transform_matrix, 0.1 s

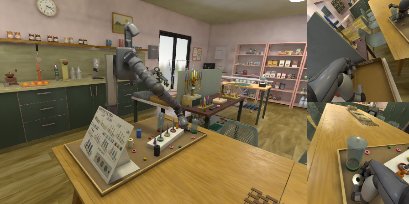R 544 -341 769, 40 6 -92, -6 -99 -9, 18, tips 17 23 106, 17 70 107, 6 43 70, -10 40 62, -21 39 56. L 460 320 1018, 0 0 -100, -86 51 0, 28, tips 16 -17 107, 16 -77 108, 6 -44 74, -10 -41 66, -21 -39 59. Base. Camera 55 -1550 1361, 14 95 -27, 99 -14 3
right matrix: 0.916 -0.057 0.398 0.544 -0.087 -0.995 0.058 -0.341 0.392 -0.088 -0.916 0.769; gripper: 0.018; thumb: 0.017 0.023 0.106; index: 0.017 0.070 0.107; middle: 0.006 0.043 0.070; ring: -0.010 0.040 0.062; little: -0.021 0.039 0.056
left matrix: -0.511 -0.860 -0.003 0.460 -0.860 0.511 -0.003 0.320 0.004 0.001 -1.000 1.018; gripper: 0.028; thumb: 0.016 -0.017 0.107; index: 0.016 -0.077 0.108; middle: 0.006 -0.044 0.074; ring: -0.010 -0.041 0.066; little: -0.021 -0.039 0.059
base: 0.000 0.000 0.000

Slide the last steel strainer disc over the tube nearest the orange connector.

right matrix: 0.916 -0.058 0.397 0.544 -0.088 -0.994 0.060 -0.341 0.392 -0.090 -0.916 0.768; gripper: 0.003; thumb: 0.017 0.026 0.105; index: 0.018 0.065 0.106; middle: 0.006 0.043 0.067; ring: -0.010 0.040 0.059; little: -0.021 0.039 0.055
left thumb: 0.016 -0.017 0.106; index: 0.016 -0.076 0.107
